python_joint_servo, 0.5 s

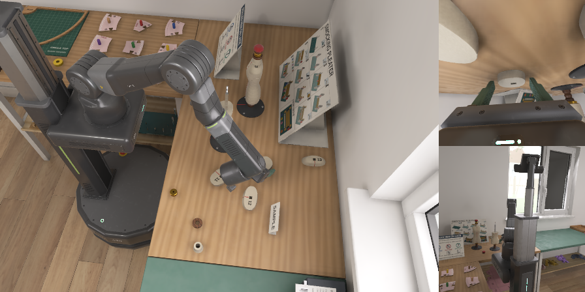R joints 23 67 71 66 50 -123, 648 -108 19, 45 57 -69, -78 63 0, 76. Torso joints 502. Base. Camera 541 -737 1096, -5 54 -84, 99 11 1
arm.servo_j([0.399, 1.174, 1.233, 1.150, 0.872, -2.140])
arm.gripper.move(0.076)
torso.move(0.502)
base.move(0.000, 0.000, 0.000)

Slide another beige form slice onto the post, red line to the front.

arm.servo_j([0.427, 1.198, 1.228, 1.216, 0.916, -2.216])
arm.gripper.move(0.045)
